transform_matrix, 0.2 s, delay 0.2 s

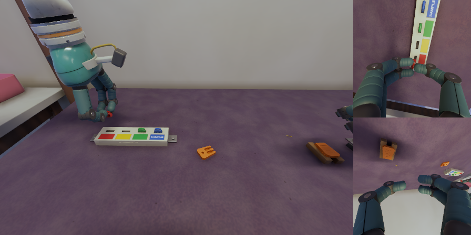R 378 -283 105, 44 44 -78, -48 85 21, 22, tips 0 -20 130, 12 18 130, -12 19 130. L 451 161 67, 11 -8 -99, -99 -6 -10, 0, tips 0 12 129, 12 -6 131, -12 -4 129. Base. Head 0 36. Camera 195 0 243, 81 0 -59, 0 -100 0
right matrix: -0.760 -0.477 0.441 0.378 -0.284 0.854 0.436 -0.283 -0.584 0.206 -0.785 0.105; gripper: 0.022; thumb: 0.000 -0.020 0.130; index: 0.012 0.018 0.130; middle: -0.012 0.019 0.130
left matrix: 0.047 -0.993 0.107 0.451 -0.995 -0.056 -0.080 0.161 0.085 -0.103 -0.991 0.067; gripper: 0.000; thumb: 0.000 0.012 0.129; index: 0.012 -0.006 0.131; middle: -0.012 -0.004 0.129
base: 0.000 0.000 0.000
head: 0.001 0.629

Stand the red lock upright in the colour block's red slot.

right matrix: -0.934 -0.059 0.352 0.343 0.025 0.973 0.231 -0.378 -0.357 0.225 -0.907 0.085; thumb: 0.000 -0.021 0.130; index: 0.012 0.019 0.130; middle: -0.012 0.019 0.131
left matrix: -0.022 -0.984 0.175 0.449 -1.000 0.021 -0.009 0.166 0.005 -0.175 -0.985 0.037; thumb: 0.000 0.011 0.128; index: 0.012 -0.003 0.129; middle: -0.012 -0.003 0.129
head: 0.000 0.626
